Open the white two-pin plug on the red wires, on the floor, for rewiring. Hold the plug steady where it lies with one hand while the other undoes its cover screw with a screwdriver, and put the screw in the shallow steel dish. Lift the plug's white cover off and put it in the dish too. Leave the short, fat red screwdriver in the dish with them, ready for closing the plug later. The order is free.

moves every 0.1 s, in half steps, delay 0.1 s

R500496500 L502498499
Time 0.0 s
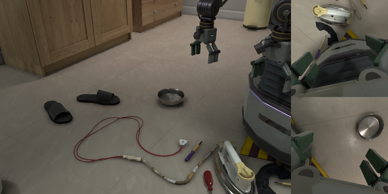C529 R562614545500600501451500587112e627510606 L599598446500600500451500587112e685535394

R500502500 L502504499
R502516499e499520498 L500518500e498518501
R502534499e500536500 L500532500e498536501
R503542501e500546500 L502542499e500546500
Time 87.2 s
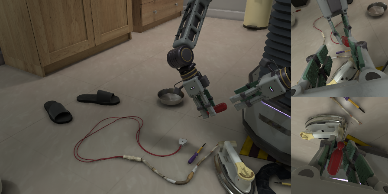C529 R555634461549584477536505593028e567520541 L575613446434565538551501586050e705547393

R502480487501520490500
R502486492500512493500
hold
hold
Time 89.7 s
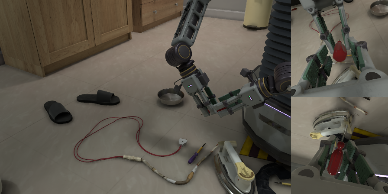C529 R555630458552580470550500586028e567520543 L564624454434565539551500586050e691549401

L502498499501500502460
L500498500500500500460
L500496500500500500468
R502496499
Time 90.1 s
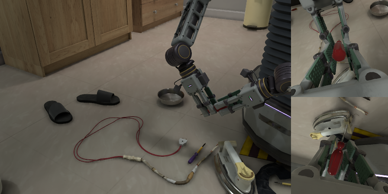C529 R555630458552580470551500586028e567520543 L565624454434564539551500586027e691549401

hold
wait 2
R503498501500500500526
hold
hold
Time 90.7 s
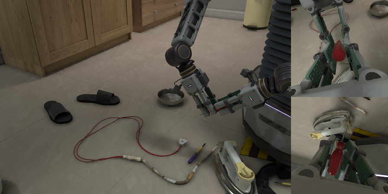C529 R555630458552580470551500586029e567520542 L565624453434564539551500586027e691549400

hold
hold
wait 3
R495488503
R488478507
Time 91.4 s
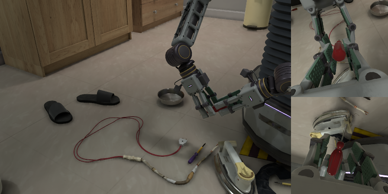C529 R555630458552580470550500586054e567521542 L564624453434564539551500586027e691549401

R479468512
R474462515499498503500
R471470521500492507500
R474484527498484513500e488480511
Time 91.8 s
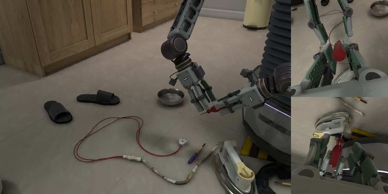C529 R550623461551581470549501587054e565517546 L564624453434564539551500586027e691549401

R477502532497478518500e491484508
R478514534497476523500
R478520534497474523500
R477518532495472524500
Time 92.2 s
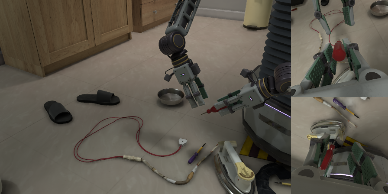C529 R545625467545586475537508593054e563514549 L565624453434564539551500586027e691549401

R478520534496472525500 L501496502496504500500
R479520533496472525492 L503494501492510502500
R483522526496474525500 L502492499488518502500
R487524521496474525500 L502492496483526503500
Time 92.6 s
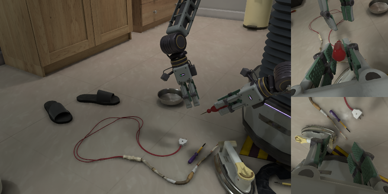C529 R540630475532593481511517598049e563513552 L565624454435565540555504583027e690549400

R492528514496472525500 L502492499479530503500
R493530508496472525500 L503492501479530503500
R498532504495474524500 L503492501479530503500
R498530504495474524500 L503492498477532504500
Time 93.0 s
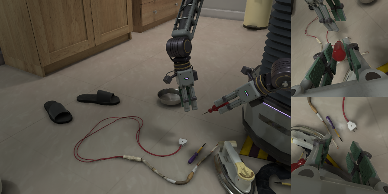C529 R538637477518597483488520597046e563514554 L565623453443570542571517568027e685545392

R498532504496472525500e502506492 L503492498477532504500
R496530505496472525500e501506490 L503492498479530503500
R495530503496474525500e505508493 L502492499479530503500
R498530504496474525500 L503490501477530504500
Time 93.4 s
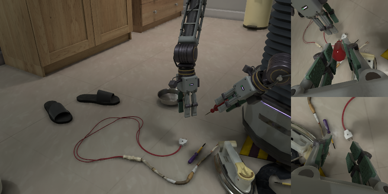C529 R536645478504598482465519592046e564515553 L565622453451576542584529546027e678541387

R498530504496472525500 L503490501477530504500
R496530505496474525500 L502492499480532505500
R498532504495474524500 L502492499479532503500
R498532504495472524500 L503492498479530503500
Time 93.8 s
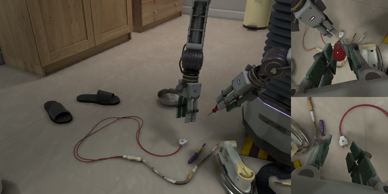C529 R536652479490597478444513582046e566518552 L566621452458582540591537520027e672537383

R497530502494472526500 L502490499477530504500
R498530504494474526500 L501492497477530504500
R498530504496474525500 L502492499477530504500
R497528502496472525500 L503492498479530503500
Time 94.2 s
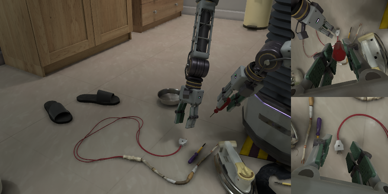C529 R535660480477593471427504568046e570524551 L566620452464587534591541492027e667534381

R498528501495474524500 L503492498479530503500
R498526504496476521500 L502492499477532504500
R498518501497482518500 L502492499477532504500
R499510503498490513500 L501490497480530505500
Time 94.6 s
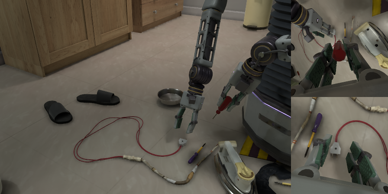C529 R534666480469588463415493553046e578531551 L566619452468591527584540464027e661530380

R501504502499496505500 L502492496480528505500
L503492498480526502500
L502492499485520502500
L502494499489514501500
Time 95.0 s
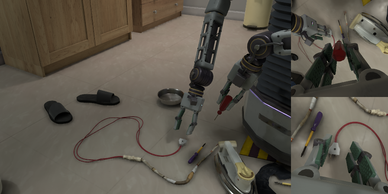C529 R534668480467586461414490550046e582535551 L566618451471594519574535442027e656527380

L500496500
hold
hold
hold
R500506500
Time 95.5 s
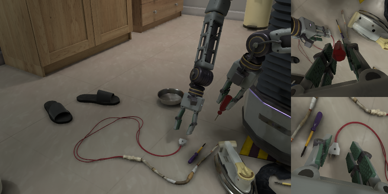C529 R534668480467586461414490551046e582535551 L566617451471594517571533438027e655526380

R500516500
R501526497
R501532497
R501532497
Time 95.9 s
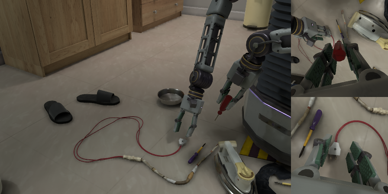C529 R534671480467586461414490551046e585537546 L566617451471594517571533438027e655526380

R501526497
R501518497
R500512500501500502500
R501506502
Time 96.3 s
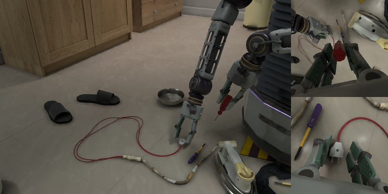C529 R534678479468586461414491551046e590541535 L566618451471594517571533438027e655526380

R501504502
R500500500
hold
hold
